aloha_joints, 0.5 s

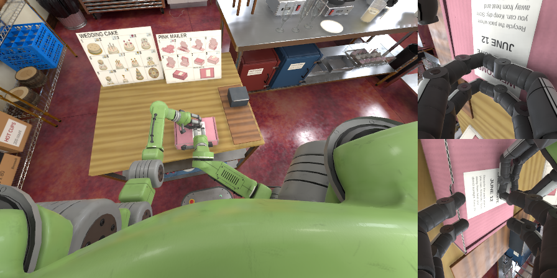R joints -47 -50 61 82 -16 -76 80, 441 -14 898, 71 -4 -70, 70 -4 71, 49, tips 19 -32 147, 18 32 147, -18 32 147, -18 -33 147. L joints -8 2 42 44 73 -99 -62, 542 -22 858, 0 -69 -72, 9 72 -69, 0, tips 18 1 143, 18 -8 146, -18 -10 148, -18 -3 143. Torso joints 776. Base. Camera 113 12 1600, 40 -9 -91, -19 -98 2
[-0.133, 0.035, 0.728, 0.762, 1.282, -1.729, -1.077, 0.00, 0.018, 0.001, 0.143, 0.018, -0.008, 0.146, -0.018, -0.010, 0.148, -0.018, -0.003, 0.143, -0.817, -0.881, 1.069, 1.434, -0.283, -1.320, 1.388, 0.39, 0.019, -0.032, 0.147, 0.018, 0.032, 0.147, -0.018, 0.032, 0.147, -0.018, -0.033, 0.147, 0.776, 0.000, 0.000, 0.000]

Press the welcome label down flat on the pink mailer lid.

[-0.129, 0.046, 0.715, 0.748, 1.286, -1.729, -1.083, 0.00, 0.018, -0.021, 0.128, 0.018, 0.031, 0.117, -0.018, 0.034, 0.113, -0.018, -0.033, 0.117, -0.296, -0.917, 1.228, 1.412, 0.480, -1.453, 0.212, 0.13, 0.019, -0.016, 0.145, 0.018, 0.013, 0.145, -0.018, 0.014, 0.145, -0.018, -0.014, 0.145, 0.775, 0.000, 0.000, 0.000]
